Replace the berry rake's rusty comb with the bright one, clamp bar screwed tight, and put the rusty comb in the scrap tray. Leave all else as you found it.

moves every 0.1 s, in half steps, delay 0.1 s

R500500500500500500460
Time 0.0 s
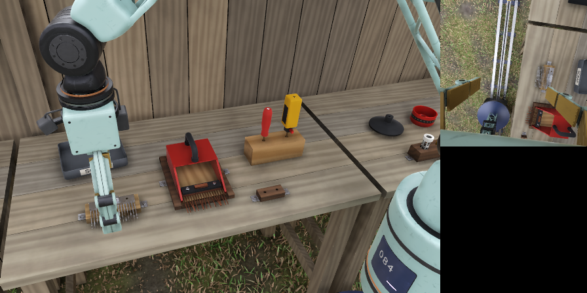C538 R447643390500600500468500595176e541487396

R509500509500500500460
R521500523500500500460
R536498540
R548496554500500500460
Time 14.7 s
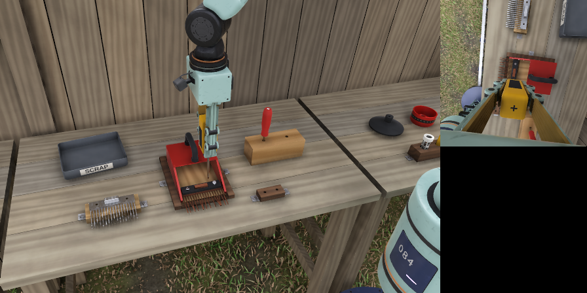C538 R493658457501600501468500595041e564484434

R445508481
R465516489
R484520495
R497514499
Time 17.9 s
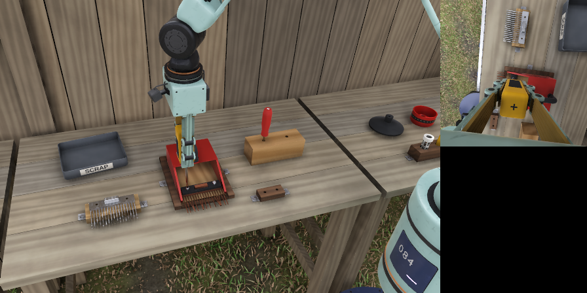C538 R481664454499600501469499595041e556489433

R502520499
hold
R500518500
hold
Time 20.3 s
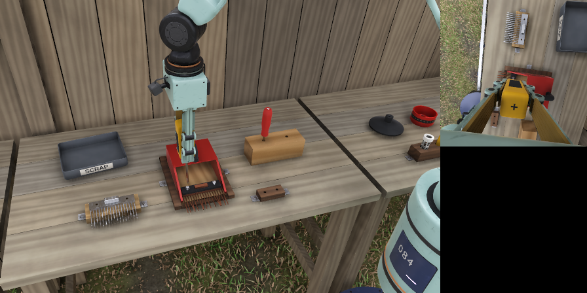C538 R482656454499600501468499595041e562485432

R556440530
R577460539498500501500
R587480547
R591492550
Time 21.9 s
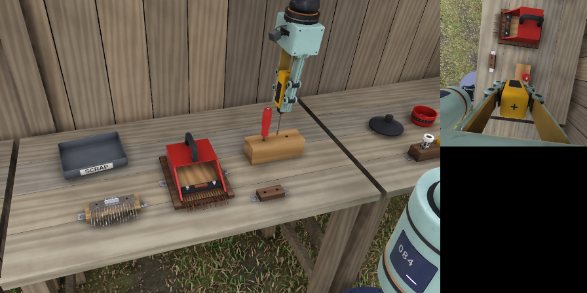C538 R555643499494600497469501595041e611466450

R547520568
R527538549
R513552525
R502550508
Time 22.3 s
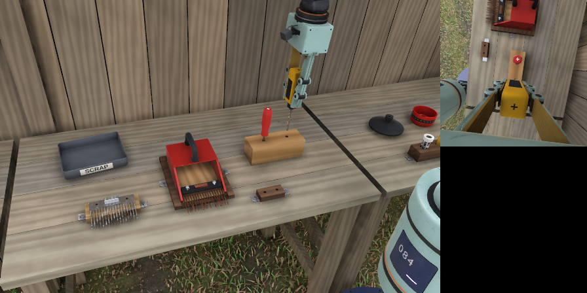C538 R562651509495600497469501595041e609469460

R499544503
R499544498
R500550500
R500552500
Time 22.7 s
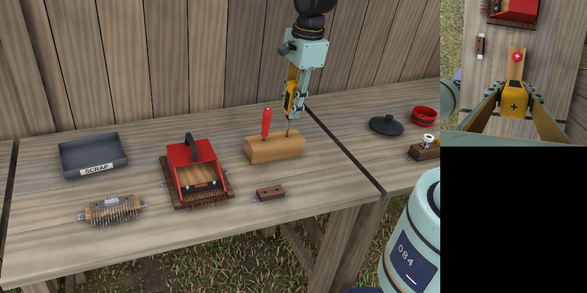C538 R562662510496600499469499595041e603474467

R500550500
R500538500
R500524500
hold
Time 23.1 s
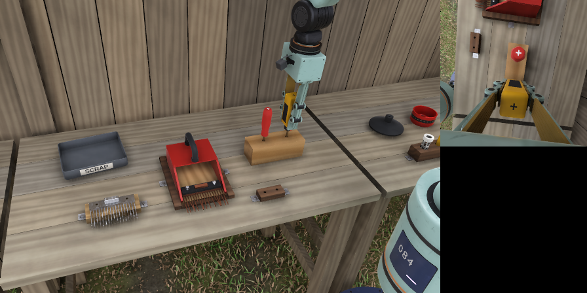C538 R562671510496600499469500595041e598479473

R500502500
hold
hold
R500500500500500500525
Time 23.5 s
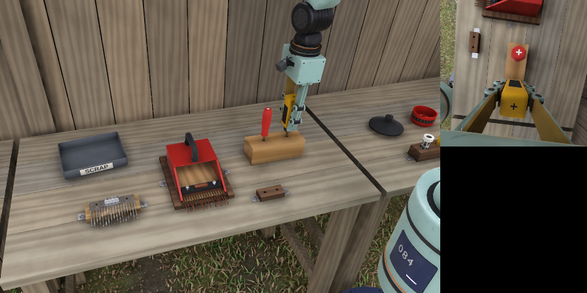C538 R562671510496600499469500595041e598479473

hold
hold
hold
R499498498
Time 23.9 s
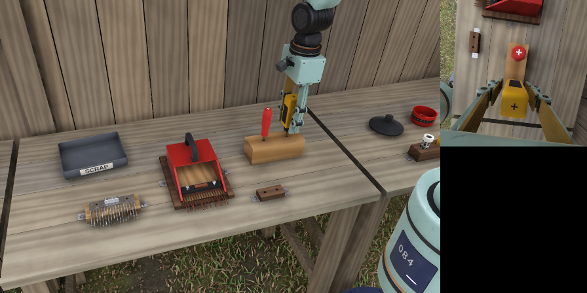C538 R562671510496600499469500595066e598479473

R497482499
R497460499
R495438498501498497500
R492424497500498496500
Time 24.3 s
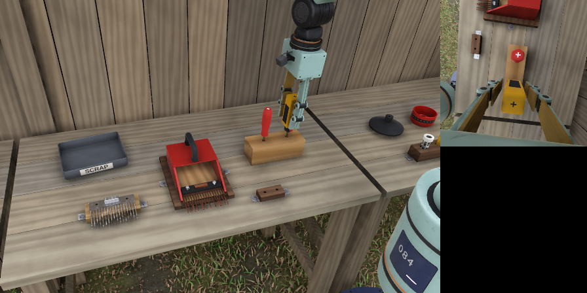C538 R561663510496600500469499595066e602475467

R488412495500500496500
R485406492500500496500
R469420471500500496500
R452446451
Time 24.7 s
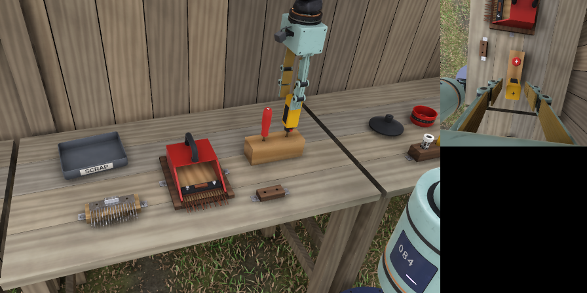C538 R557644507499600500469499595066e609467453

R436478434
R433504427497500499460
R430528430497500499460
R431544437498498501460
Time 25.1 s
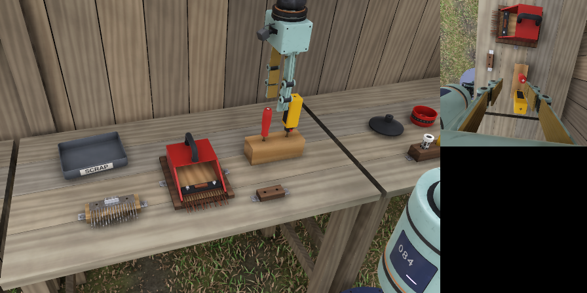C538 R543643492501600501469499595055e602467446

R431556441496498502467
R433562445
R433564449497500504500
R434564451
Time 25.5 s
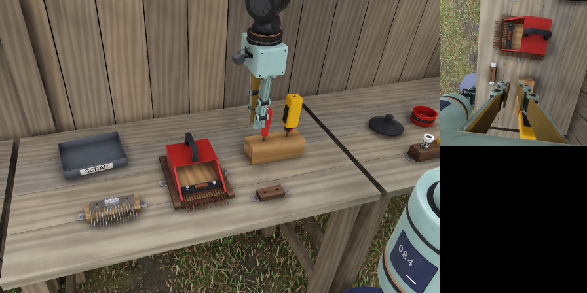C538 R529656480502600501468500595022e586474446

R433564449
R431566450
R435566448
R436566450
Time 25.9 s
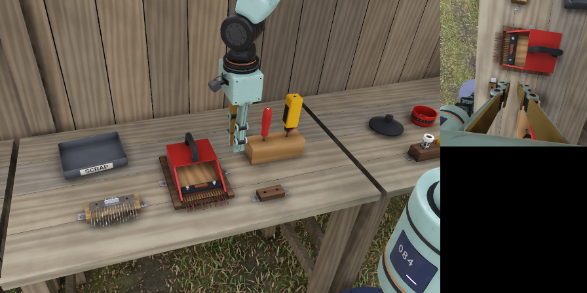C538 R514669469502600501468500595022e568484444

R439566453
R445568459
R463568472
R481564485
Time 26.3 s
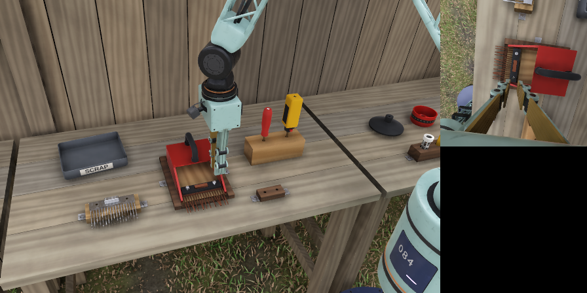C538 R503684461502600501468500595022e553494442

R494552492
R498536496
R500518500
hold
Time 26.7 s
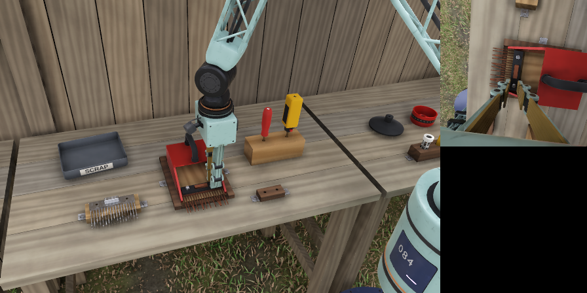C538 R502692460501600500468500595022e547500444

hold
R500500500498500501478
hold
R500502500
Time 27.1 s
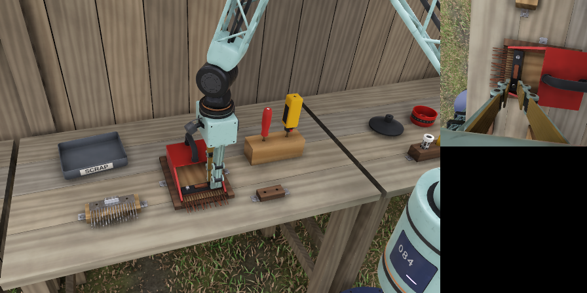C538 R502692460500600499468501595021e548500445

hold
hold
hold
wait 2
R500488500
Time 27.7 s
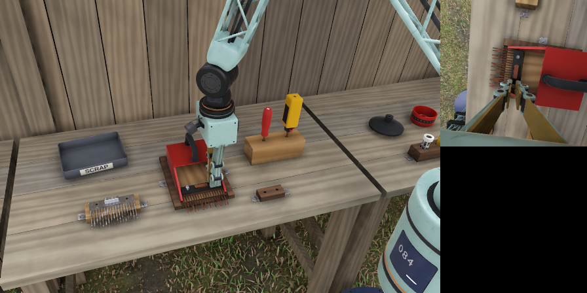C538 R502692460500600499468501595010e548500445

R500472500
R502462499
R504462500
R526468498
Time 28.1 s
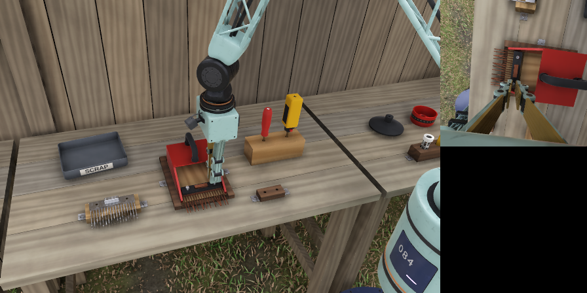C538 R502686460500600500468500595010e553495443

R553474498
R577484496
R593494497
R599500496
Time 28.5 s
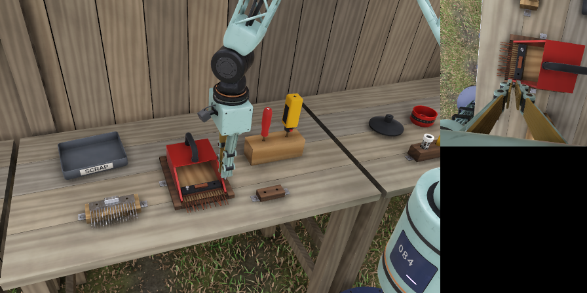C538 R515681460499600500468500595010e562488443

R601500495
R599502496
R595502496
R581506496
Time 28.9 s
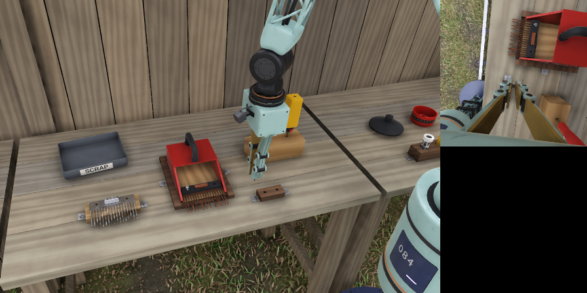C538 R537681459498600500468500595010e570483446

R563514496
R537526497
R515534499501500497500
R504528498
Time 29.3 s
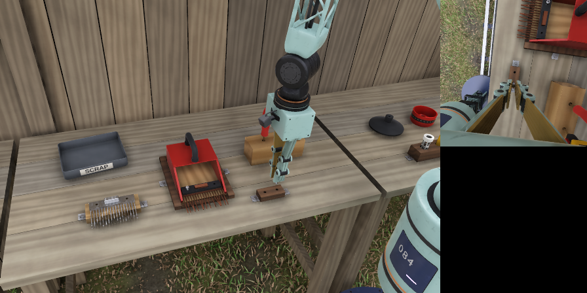C538 R549685458499600500468500595010e568485449

R500514500
R500504500
hold
hold
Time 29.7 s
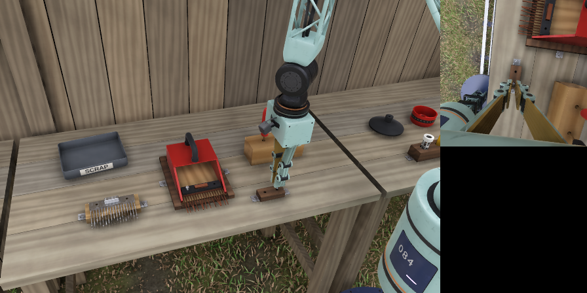C538 R549688458500600500468500595010e566487450

hold
R501502502
R501504502
R501506502
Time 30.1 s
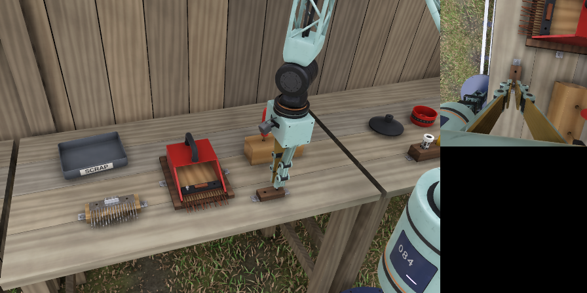C538 R550689458500600500468500595010e565487450

R500506500
R500506500
R500508500
R500510500
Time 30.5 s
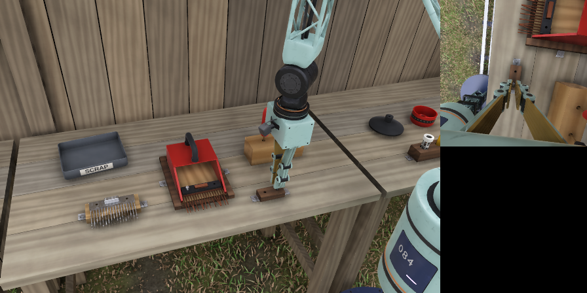C538 R550690458500600500468500595010e564489451

R500510500
R500508500
R500510500
R500510500
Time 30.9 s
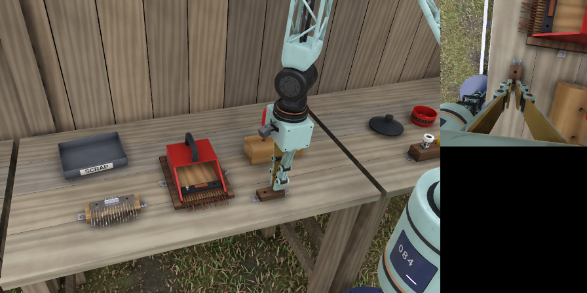C538 R550692458500600500468500595010e562491452

R500508500
R500504500
hold
R500500500
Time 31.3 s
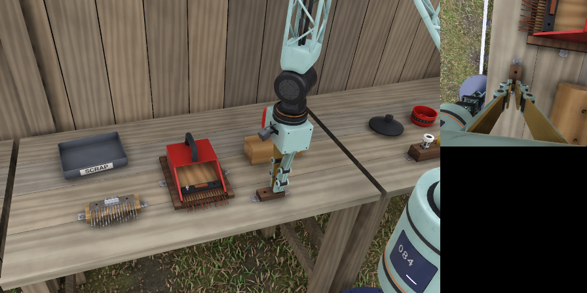C538 R550694458500600500468500595010e561492453

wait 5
R500500500500500500512
hold
hold
hold
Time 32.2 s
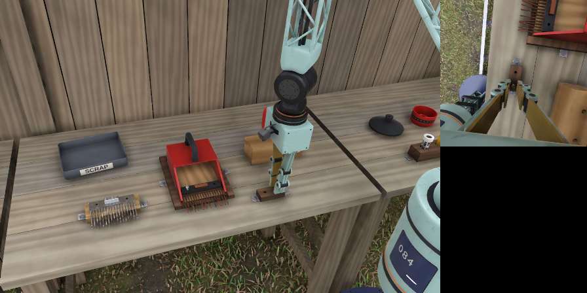C538 R550694458500600500468500595022e561492453

R500496500
R500478500
R496458500
R478446498
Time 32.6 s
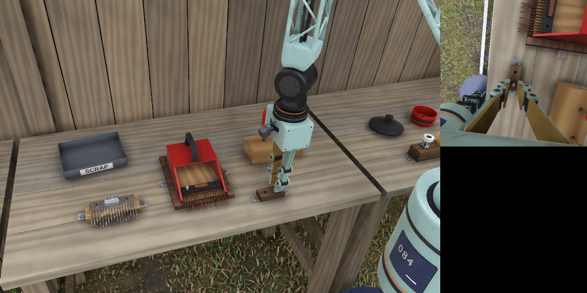C538 R549689458499600500468500595022e565487450

R453450497
R425470494
R402492494
R391502493
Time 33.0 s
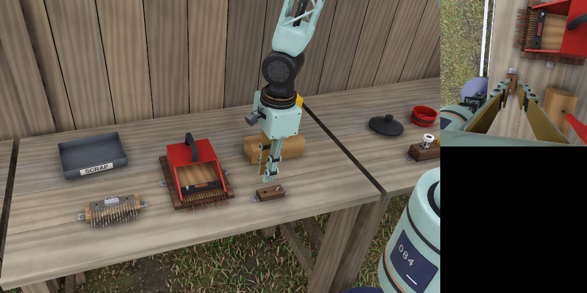C538 R534682457500600500468500595022e567484443

R392500491
R392498491
R392502491
R393502492
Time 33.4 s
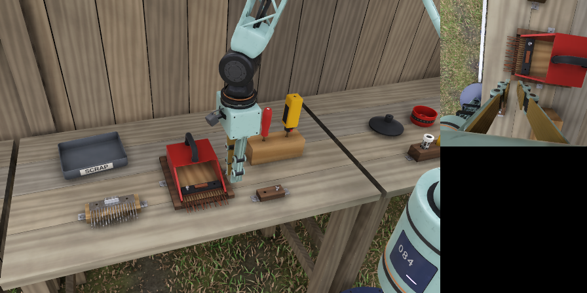C538 R511681456502600500468500595022e557490439

R393500492
R393502492
R403512491
R429532494
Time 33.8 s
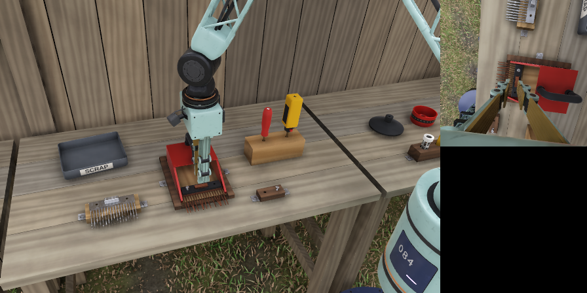C538 R488682454502600500468500595022e547498437

R458550497
R482548500
R496536500
R503516501
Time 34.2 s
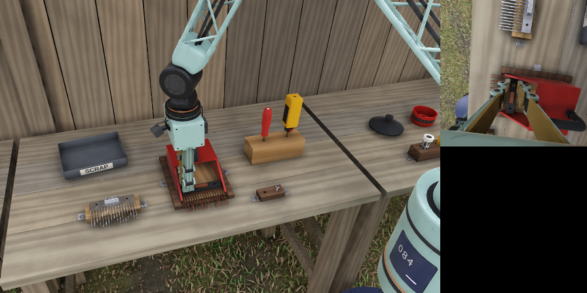C538 R482691454501600500468500595022e540505438

hold
R502500499
R500502500500500500478
R500502500
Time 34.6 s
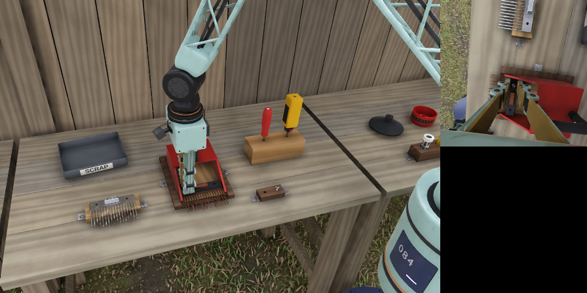C538 R482692454500600500468500595022e540505438

hold
hold
R500502500
hold
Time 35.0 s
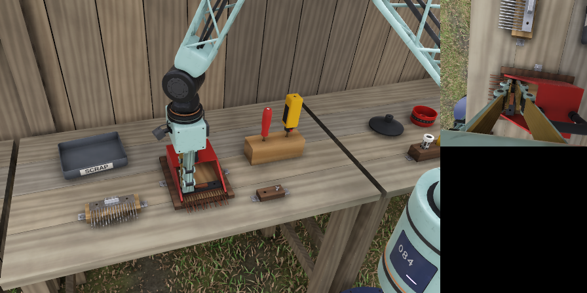C538 R482692454500600500468500595010e540505438

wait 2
R500488500
R500474500
R502462499
R504464500
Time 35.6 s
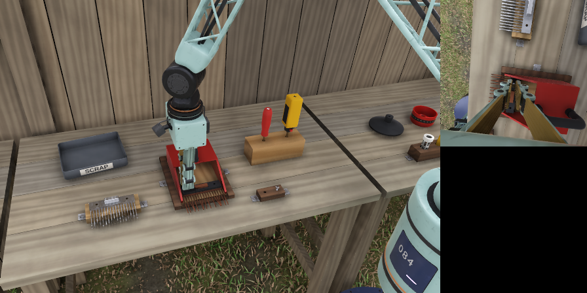C538 R483687454500600500468500595010e543502437

R525466501
R551474503
R576486503
R591494502
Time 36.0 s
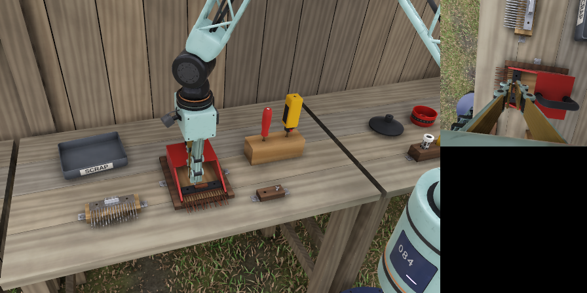C538 R493681454499600500468499595010e551495437

R599500500
R600500502
R598500503
R600500502
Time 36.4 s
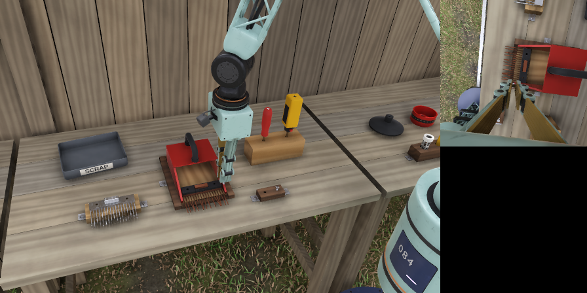C538 R515681454498600500468499595010e560488439

R598500503
R594502503
R580506502
R562514502
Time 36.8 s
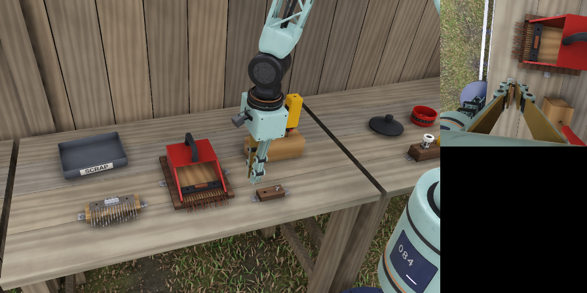C538 R535682455498600500468499595010e567484442

R537526501
R516532501
R502526499
R500514500
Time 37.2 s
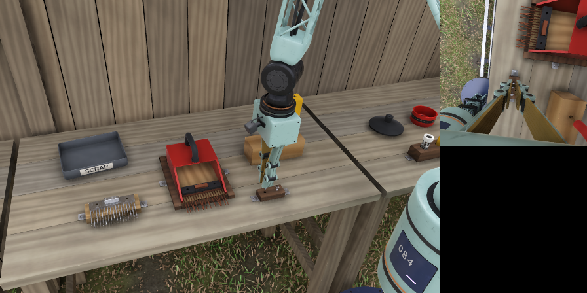C538 R540688455500600500468500595010e563487445

R500506500
hold
hold
hold
hold
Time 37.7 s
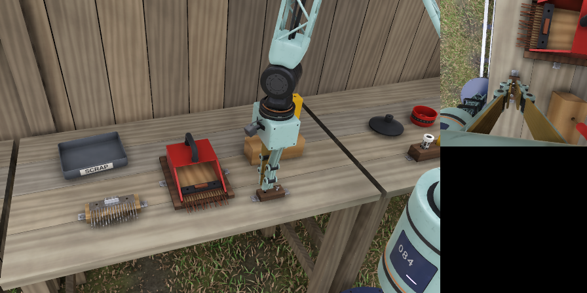C538 R540688455500600500468500595010e562488446

R500502500
R500506500
R500510500
R500510500
R500510500
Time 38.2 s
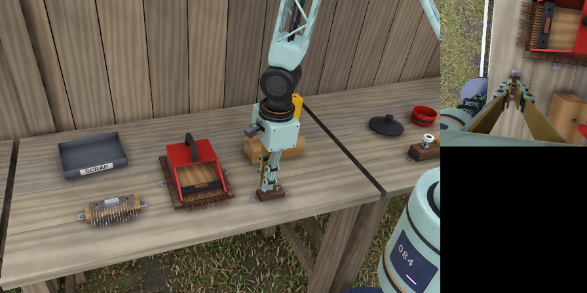C538 R540690455500600500468500595010e561489446

R500510500
R500512500
R502510499
R500510500
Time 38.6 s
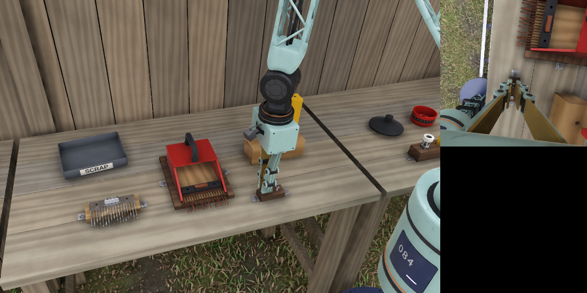C538 R540692455500600500468500595010e558491447

R500508500
hold
hold
hold
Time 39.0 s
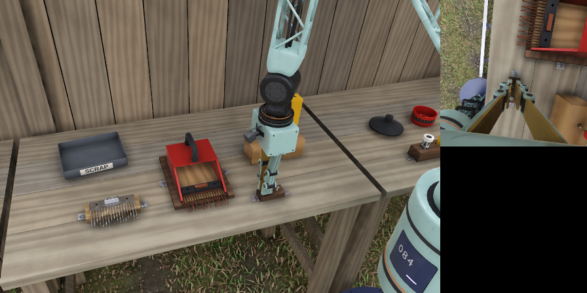C538 R540693455500600500468500595010e558492448

hold
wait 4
R500500500500500500512
hold
hold
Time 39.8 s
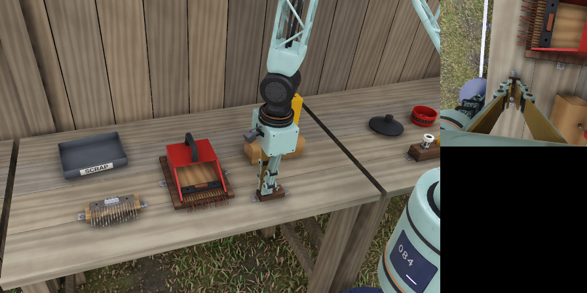C538 R540693455500600500468500595010e558492448

hold
hold
hold
R500490500
